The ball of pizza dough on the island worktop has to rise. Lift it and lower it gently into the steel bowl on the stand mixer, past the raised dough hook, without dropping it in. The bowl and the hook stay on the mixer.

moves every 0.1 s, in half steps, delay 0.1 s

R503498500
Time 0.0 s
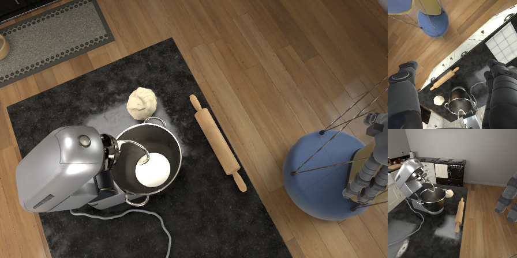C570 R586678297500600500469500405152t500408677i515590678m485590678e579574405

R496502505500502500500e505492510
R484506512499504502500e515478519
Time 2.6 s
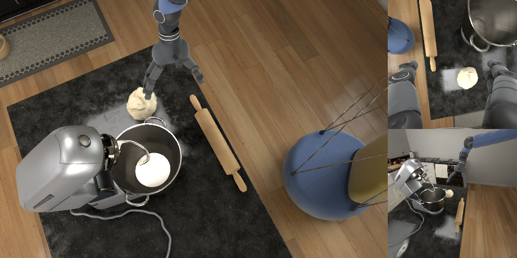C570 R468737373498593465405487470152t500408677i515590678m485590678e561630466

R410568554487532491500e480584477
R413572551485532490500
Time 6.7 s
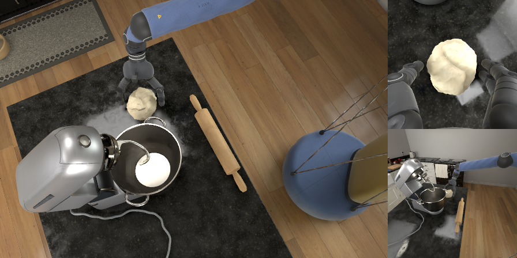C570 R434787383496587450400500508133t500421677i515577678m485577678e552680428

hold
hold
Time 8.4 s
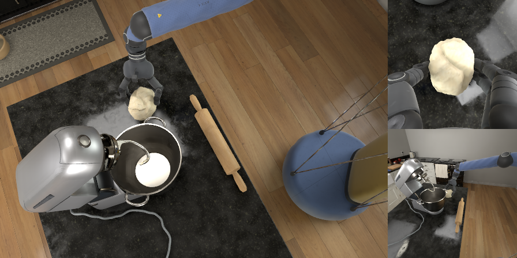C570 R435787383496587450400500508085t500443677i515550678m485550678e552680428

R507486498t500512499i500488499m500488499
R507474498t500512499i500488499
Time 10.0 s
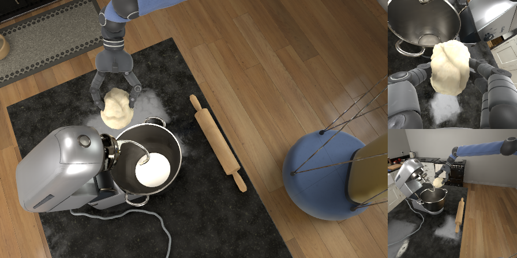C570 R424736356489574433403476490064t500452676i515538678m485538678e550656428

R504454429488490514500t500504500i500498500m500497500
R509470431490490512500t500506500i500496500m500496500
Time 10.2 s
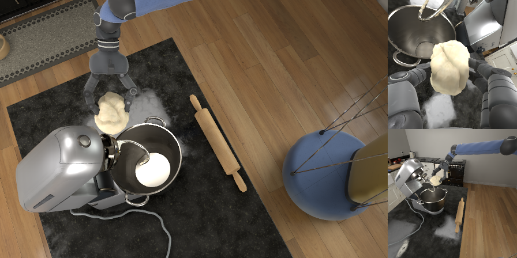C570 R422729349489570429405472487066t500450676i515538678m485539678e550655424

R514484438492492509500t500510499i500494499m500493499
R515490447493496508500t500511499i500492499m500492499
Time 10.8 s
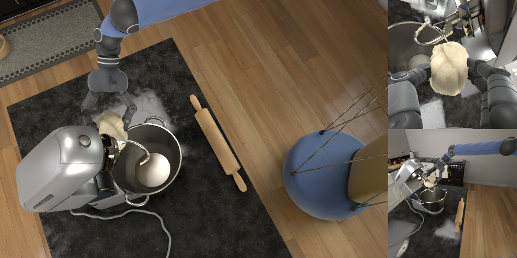C570 R424725332489564424409464482063t500452677i515537678m485537678e550656422

Rt500504499
Rt500504500i500499500m500498500
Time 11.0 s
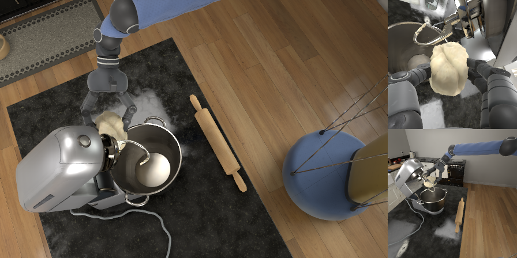C570 R424725332489564424409463482064t500451677i515537678m485538678e550656422

Rt500504500
hold
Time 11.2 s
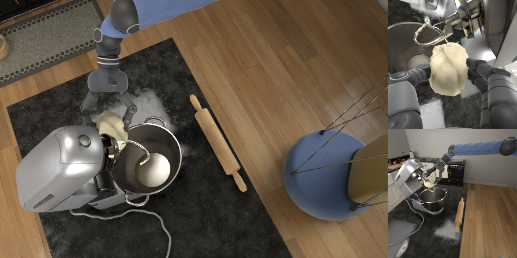C570 R424725332489564424409463483065t500450676i515537678m485538678e550656422

Rt500506500i500497499
Rm500496499
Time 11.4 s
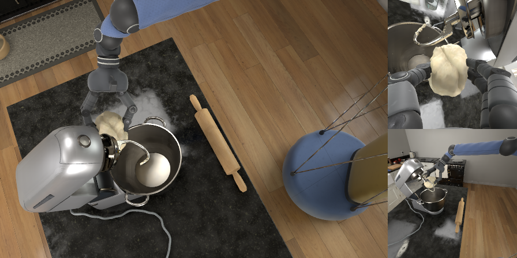C570 R424725332489564424409463483066t500450677i515538679m485539679e550656422

R506498500t500507500
R508502491t500506499
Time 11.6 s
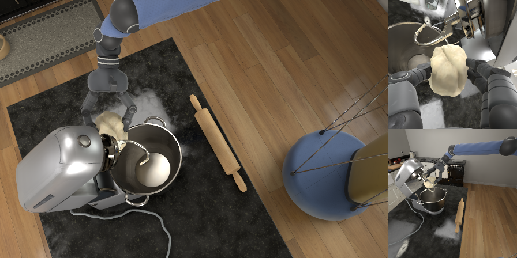C570 R424725332489564424409463483065t500450677i515537678m485538679e550656422

R513510482t500505499
R521520473i500499500m500497500
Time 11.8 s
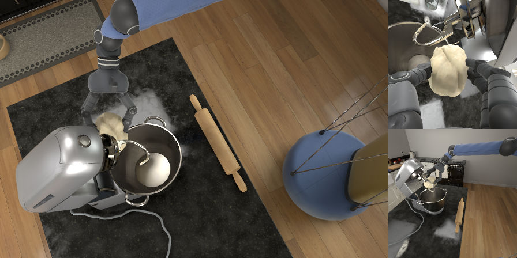C570 R425726331489564424409463483064t500451677i515537678m485538678e550657422

R529526467500500497500t500504500
R535530469500502497500t500504500m500498500
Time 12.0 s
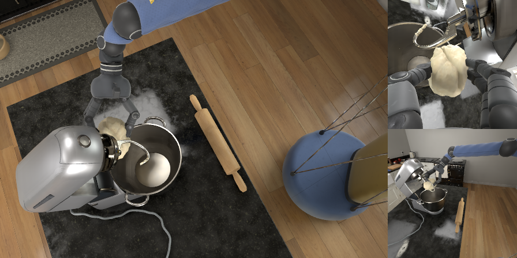C570 R427729328489564424409464483065t500450677i515537678m485538679e550658422

R538528472500502497500t500503500m500498499e501520517
R539528476498500496500e499520513
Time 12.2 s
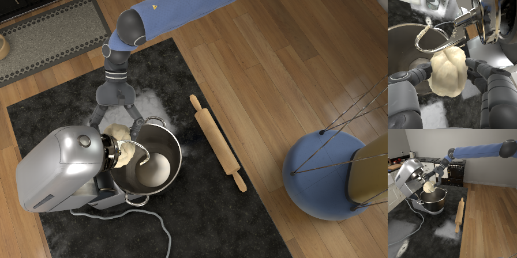C570 R430733324489564424408465483065t500450677i515538678m485538679e550660424

R542528473500500494500
R541532477500500494500t500504500
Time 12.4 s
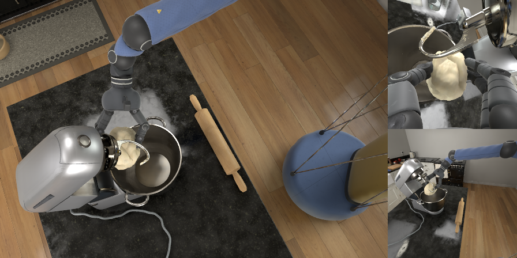C570 R434736322490564424407466483065t500450677i515537678m485539678e550661427

R541530480499500492500t500505499i500498499m500496499
R541532483501502490500t500506499
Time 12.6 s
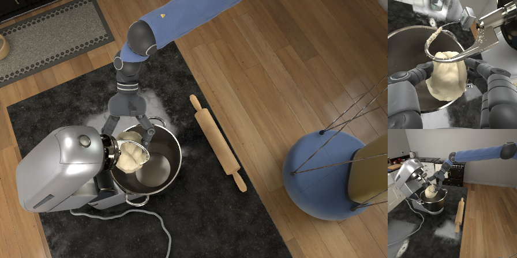C570 R438740319491564424407468484065t500450677i515537678m485539678e550664429

R542534486502502489500
R536536489503500487500t500504500
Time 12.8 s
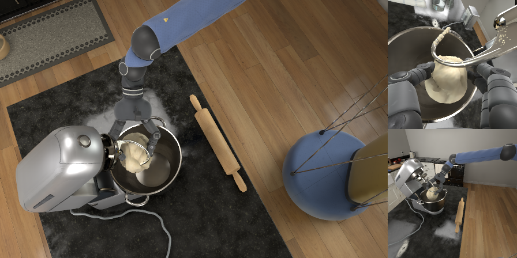C570 R442744317493565424405472484063t500451676i515535678m485539678e551666431

R530538489506500487500t500503500i500501500m500497499
R525542487509502489500m500497500
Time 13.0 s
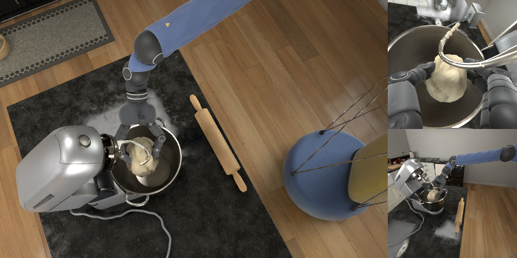C570 R445748316497566425404477484063t500451677i515535677m485539678e551668430

R519544485514502491500
R510538485515500495500t500503500m500498500
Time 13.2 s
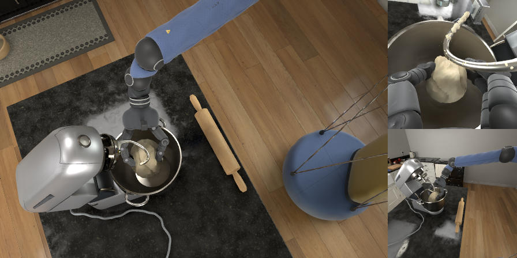C570 R448754315498569428403481484064t500451677i515536677m485539678e551670428

R505532488515500498500t500502500
R501528493514500502500
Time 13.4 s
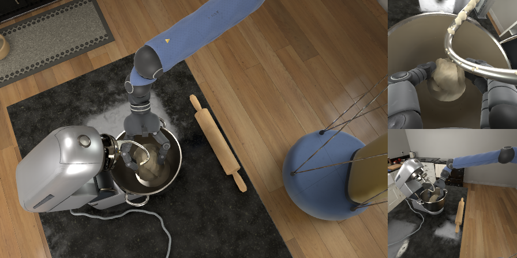C570 R448758314500573431403484483062t500452677i515536677m485538679e550670422

R504528493513498503500t500503500i500506501m500505500
R504526493510498506500
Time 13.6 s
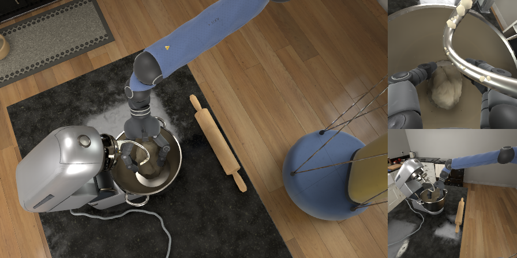C570 R448762313499576435403484482061t500453677i515536677m485537678e550670417

R505520491508500507500
R504508498505500504500
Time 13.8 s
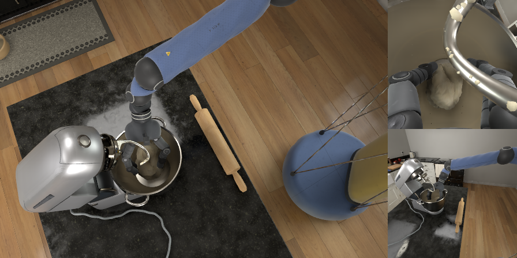C570 R448765312498578438403482481063t500455677i515541678m485541678e551670414

hold
hold
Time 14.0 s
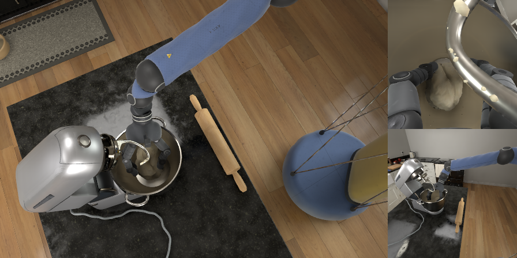C570 R448765312497579438404482480064t500455677i515542678m485542678e551670413

hold
Rt500495500i500506500m500506500
Rt500487500i500515500m500514500
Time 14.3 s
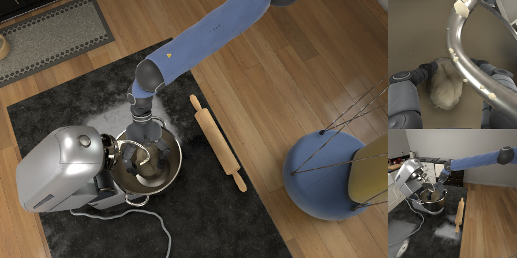C570 R448765312497579439404482480064t500455677i515542678m485543678e551670413

Rt500479500i500522500m500522500
Rt500481500i500520500m500519500
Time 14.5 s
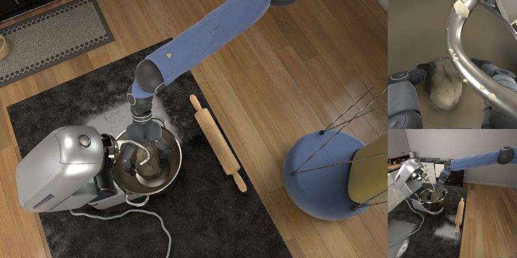C570 R448765312497579439404482480080t500448677i515551679m485551679e551670413

Ri500512499m500512499
hold
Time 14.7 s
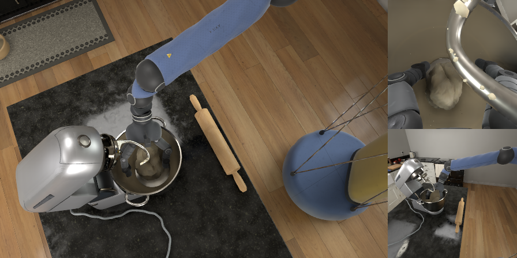C570 R448765312497579439404482480106t500435677i515564679m485564679e551670413

hold
hold
hold
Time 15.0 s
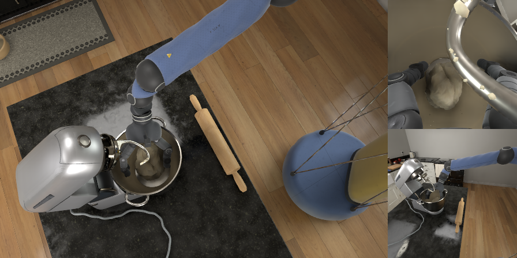C570 R448765312497579439404482480111t500432677i515566678m485566678e551670413

hold
R503498500502500501500
R504502501505502504500
R504506501506506505500
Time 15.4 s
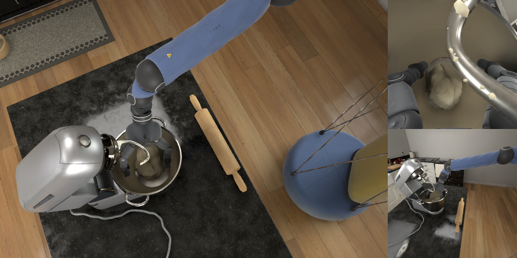C570 R448765312497579439404481480112t500432677i515566678m485567678e551670413

R505508504508508507500
R505508504508506507500
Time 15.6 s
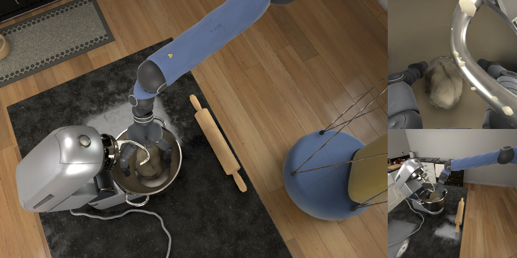C570 R448766312495580441404480482112t500432677i515566678m485567678e551670415

R504506501509506508500
R504508501509506508500
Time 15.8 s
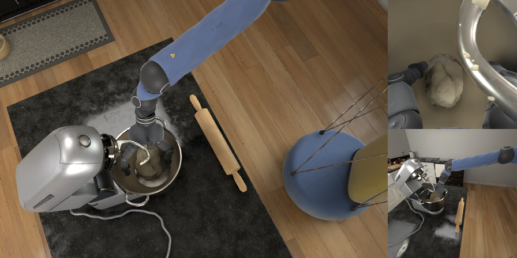C570 R448767313491582443404478484112t500432677i515566678m485567678e550670417

R504508501509506505500
R503508503509508505500
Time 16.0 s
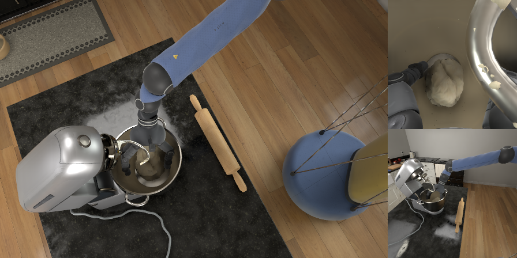C570 R448769313488583446404476485112t500432677i515566678m485567678e550669418

R504506501509508508500
R505508504509508508500
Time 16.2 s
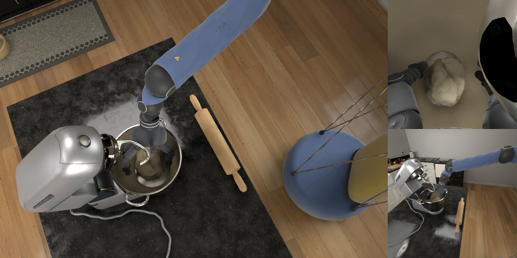C570 R448770313485585449404475487112t500432677i515566678m485567678e550669418

R505508504510506506500
R503508503510506506500
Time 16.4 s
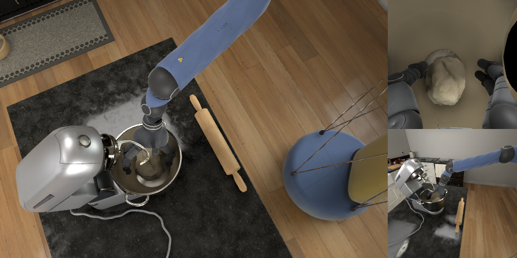C570 R448771313481586452405472489112t500432677i515566678m485567678e550669420

R503506503510508506500
R502506504512510505500
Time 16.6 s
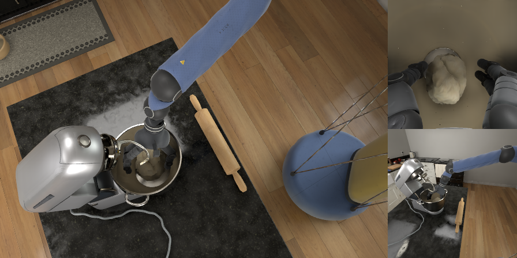C570 R448772314478587456405471490112t500432677i515566678m485567678e550669419

R502506504512510505500
R503506503512510505500
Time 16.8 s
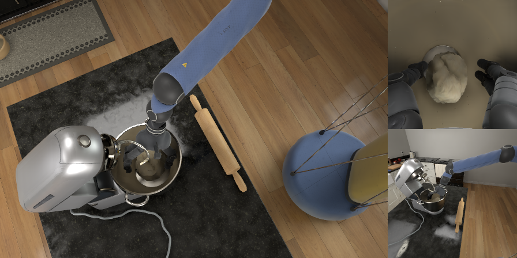C570 R448773315475588460405469492112t500432677i515566678m485567678e550668418

R503504505511510502500
R502504507513510501500
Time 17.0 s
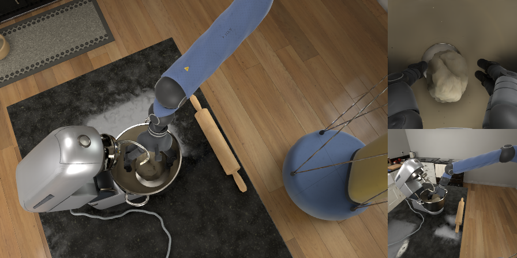C570 R448774315472589465405468495112t500432677i515566678m485567678e550667417

R502504507513510501500
R502504507510508501500
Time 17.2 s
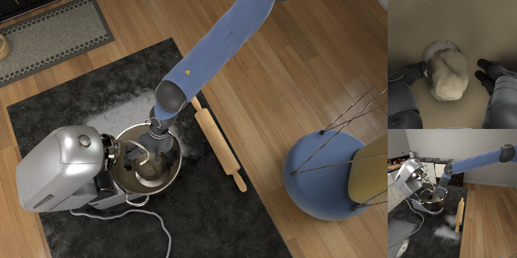C570 R448775316471591470405468497112t500432677i515566678m485567678e550667414

R500502506508506499500
R502500504506504500500
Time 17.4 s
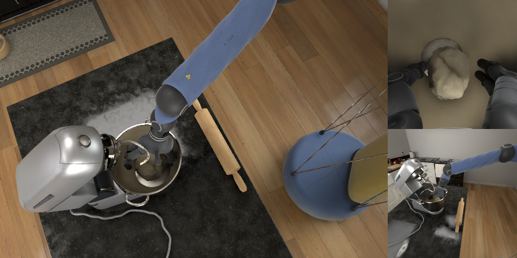C570 R448775317470592474405468499112t500432677i515566678m485567678e550666412

Rt500501499
hold
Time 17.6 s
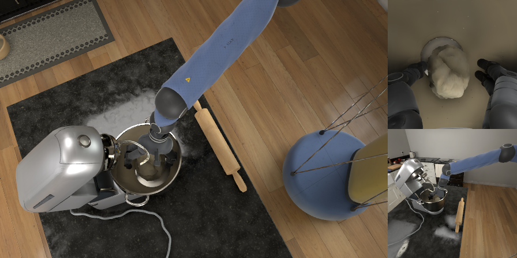C570 R448776317470592477405469500112t500432677i515566678m485567678e551666410

hold
Rt500503500i500497500m500497500
R503500500t500511501i500489500m500489500
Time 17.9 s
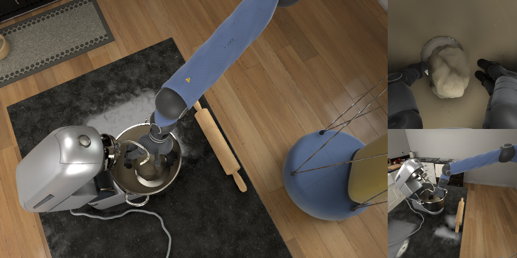C570 R448776317470593477405469500112t500432676i515566678m485567678e551666410

R504500501501500498500t500512501i500487500m500487500
R503500503i500487500m500487500
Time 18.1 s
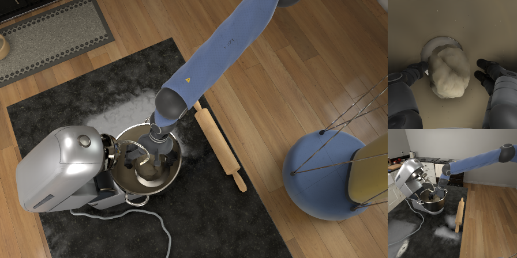C570 R448776317470593477405469500106t500434676i515563678m485563678e551666409

R500500503503502500500t500507500i500488500m500488500
R500500503503502500500t500506500i500488500m500488500
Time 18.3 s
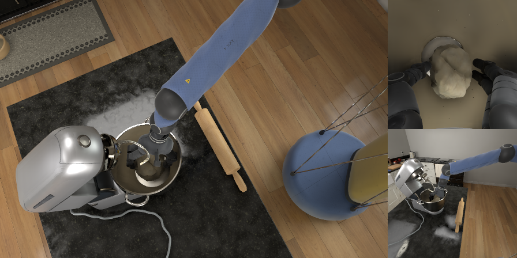C570 R448776317471593477405470500091t500440677i515554678m485555678e551666409

R502500501504502498500t500494500i500488500m500488500
Ri500488500m500488500
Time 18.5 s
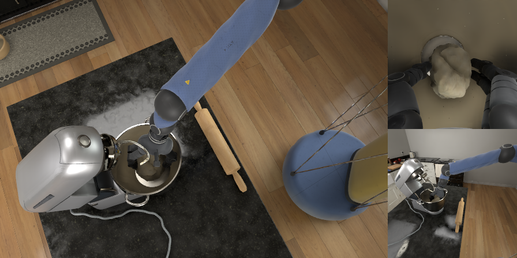C570 R448777318471593479405470500085t500441677i515547678m485550678e551666407

R503502500501500498500i500488500m500488500
R503502503501500498500i500490500m500488500
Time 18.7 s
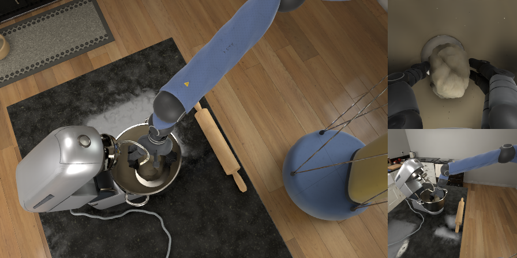C570 R448777317472594480404471500085t500436677i515542678m485545678e551666406

Ri500495500m500489500
R506500502i500495500m500501500
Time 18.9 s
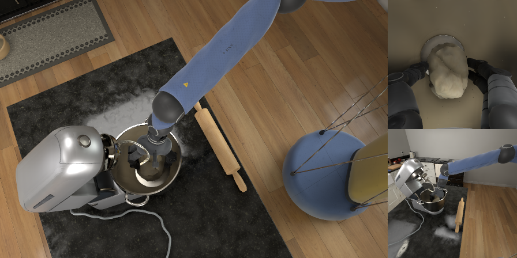C570 R447777318472594480404472500083t500434676i515538678m485541679e551667405

Rt500509500i500497499m500498499
Rt500512500i500495499m500495498
